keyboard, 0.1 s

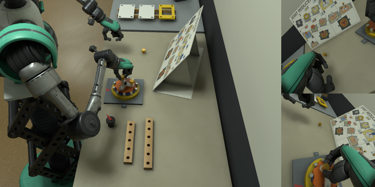R -86 970 1061, 1 100 3, 70 -3 71, 13, tips 14 32 124, 24 60 125, 6 60 125, -10 42 56, -22 42 51. L -144 951 1315, 1 100 0, -100 1 4, 11, tips 17 -28 106, 17 -66 108, 6 -44 74, -10 -40 66, -21 -39 59. Base. Camera 1051, 0 72 70, 100 0 0

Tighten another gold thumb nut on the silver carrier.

R> e12 x13
